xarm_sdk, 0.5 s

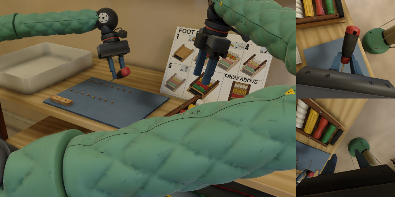R 657 -329 268, -16 17 -97, -69 -72 -1, 56. L 749 42 158, -21 -41 -89, -87 49 -2, 27. Base. Camera -125 -674 611, 75 50 -44, 56 -83 0
right.set_servo_cartesian([656.8, -328.8, 268.4, -179.3, 13.3, -43.8])
right.set_gripper_position(430)
left.set_servo_cartesian([748.8, 41.7, 157.5, -178.4, -27.2, -120.3])
left.set_gripper_position(205)
base.move(0.0, 0.0, 0.0)

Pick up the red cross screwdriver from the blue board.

right.set_servo_cartesian([695.6, -210.3, 283.5, -178.9, 23.0, -54.1])
left.set_servo_cartesian([738.0, 36.3, 175.8, -177.5, -36.8, -100.5])
left.set_gripper_position(0)
base.move(0.1, 0.0, 0.0)
